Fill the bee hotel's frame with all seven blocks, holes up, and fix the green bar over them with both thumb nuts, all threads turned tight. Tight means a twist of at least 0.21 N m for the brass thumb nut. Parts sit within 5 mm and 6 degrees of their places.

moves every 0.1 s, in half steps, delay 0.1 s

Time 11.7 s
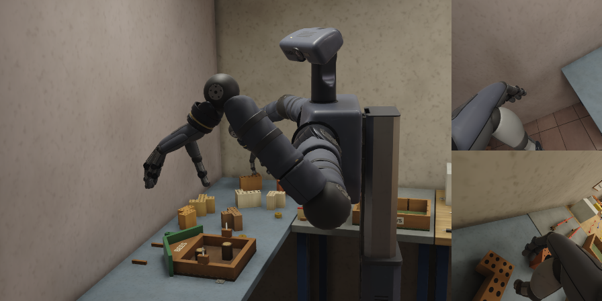C514 R527677866500600500598500522044t515517624i524577625m506576625r490540566l478539559e553597806 L475592557500600500599500486096t515512623i521394624m504394625r487393622l472396602e551599532

R500496500
R500476500
R502456499
R502452499
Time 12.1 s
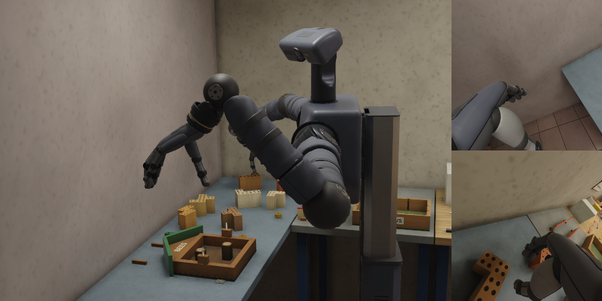C514 R527674866500600500598500522044t515517624i524577625m506576625r490540566l478539559e554596806 L475592557500600500599500486096t515512623i521394624m504394625r487393622l472396602e551599532

R500460500
R500478500
hold
hold
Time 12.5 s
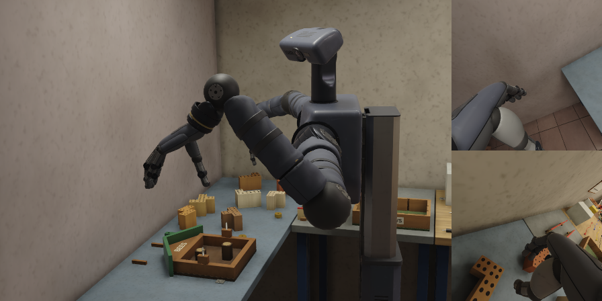C514 R527667866500600500598500522044t515517624i524577625m506576625r490540566l478539559e557594807 L475592557500600500599500486096t515512623i521394624m504394625r487393622l472396602e551599532

hold
hold
B500500501
B500500503
B500500505
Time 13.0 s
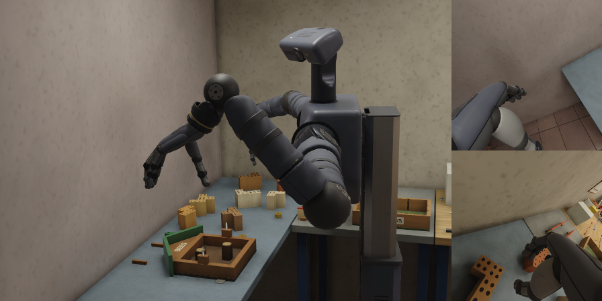C514 R527667866500600500597500522044t515517624i524577625m506576625r490540566l478539559e557594807 L475592557500600500599500486096t515512623i521394624m504394625r487393622l472396602e551599532

B500500507
B500500509
B500500511
B500500512
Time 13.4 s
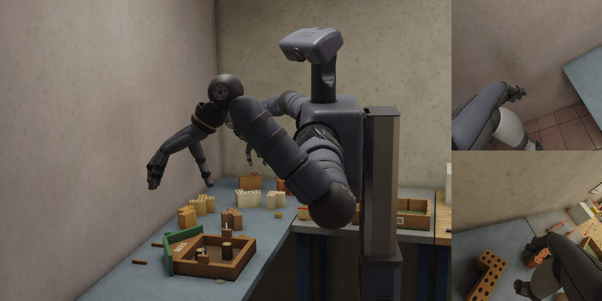C514 R523667865500600500597500524044t515517624i524577625m506576625r490540566l478539559e555594806 L477592554500600500599500488096t515512623i521394624m504394625r487393622l472396602e553599531

B500500514
B500500515
B500500516
B500500516
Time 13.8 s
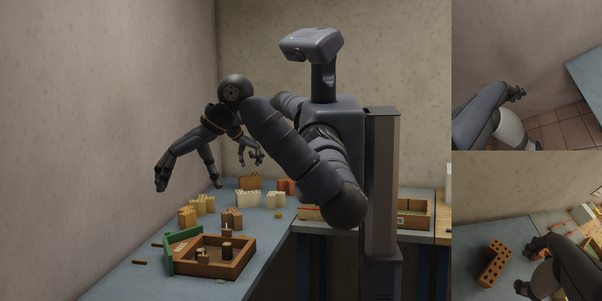C514 R514667862500600500596500529044t515517624i524577625m506576625r490540566l478539559e549594805 L482592550500600500600500493096t515512623i521394624m504394625r487393622l472396602e559599530

B500500517
B500500517
B500500517
B500500517
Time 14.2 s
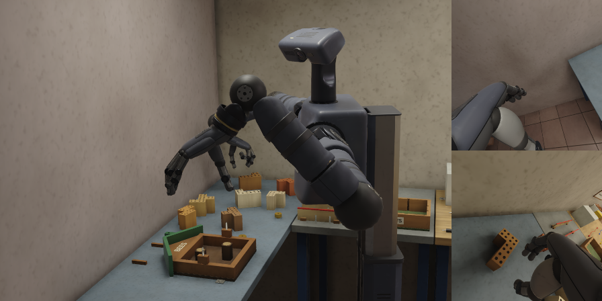C514 R504667859500600500594500533044t515517624i524577625m506576625r490540566l478539559e542594804 L488592545500600500600500498096t515512623i521394624m504394625r487393622l472396602e566599529

B500500517
B500500517
B500500516
B500500515
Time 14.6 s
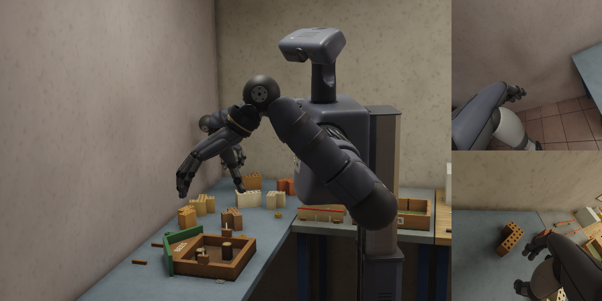C514 R495667855500600500592500538044t515517624i524577625m506576625r490540566l478539559e535594801 L495592541500600500600500503096t515512623i521394624m504394625r487393622l472396602e573599529

B500500513
B500500511
B500500510
B500500509
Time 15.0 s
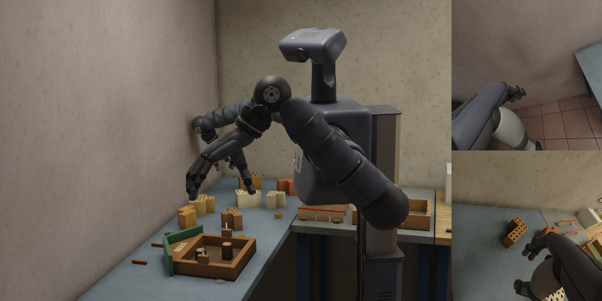C514 R488667851500600500591500542044t515517624i524577625m506576625r490540566l478539559e530594800 L499592538500600500600500507096t515512623i521394624m504394625r487393622l472396602e578599528

B500500507
B500500504
B500500502
hold
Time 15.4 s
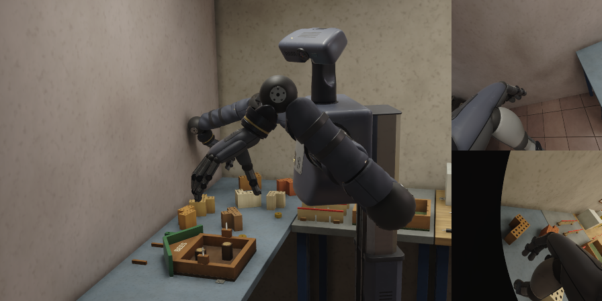C514 R484667850500600500590500543044t515517624i524577625m506576625r490540566l478539559e527594798 L502592536500600500600500508096t515512623i521394624m504394625r487393622l472396602e581599528

hold
hold
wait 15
R508502507500488500500
R520504517500474500500
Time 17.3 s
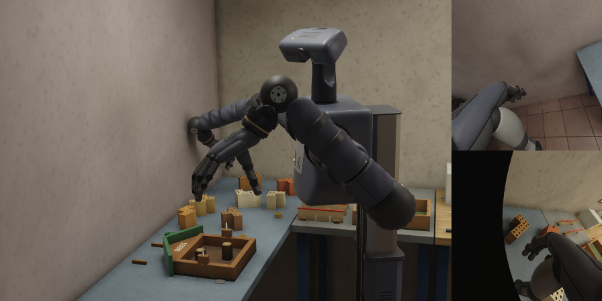C514 R484667850500600500590500544044t515517624i524577625m506576625r490540566l478539559e527594798 L502592536500600500600500509096t515512623i521394624m504394625r487393622l472396602e581599528

R534506525500460500500
R540508529500450500500
R543508530500446500500
R543508530500446500500
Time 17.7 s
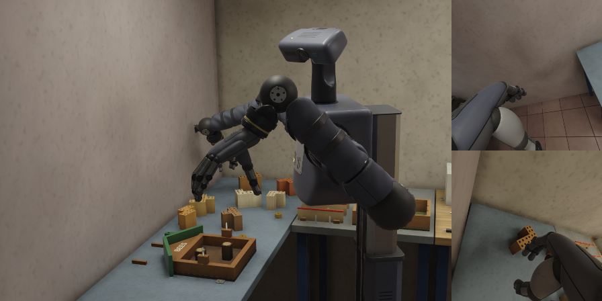C514 R491668855500600500571500570044t515517624i524577625m506576625r490540566l478539559e539594802 L502592536500600500600500509096t515512623i521394624m504394625r487393622l472396602e581599528

R541508531500446500500
R541510531500448500500
R542510532500448500500
R542510532500446500500e576514494
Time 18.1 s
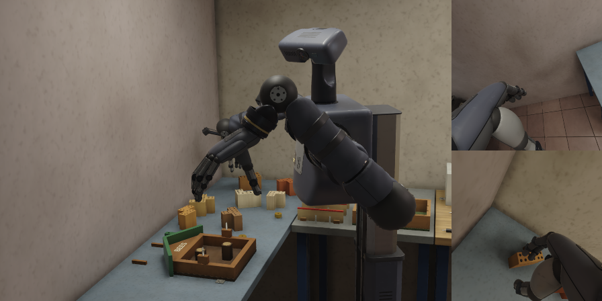C514 R500670862500600500538500592044t515517624i524577625m506576625r490540566l478539559e557596804 L502592536500600500600500509096t515512623i521394624m504394625r487393622l472396602e581599528

R541512531500446500500
R540514529501448502500
R539516527501450502500
R534516525500454500500
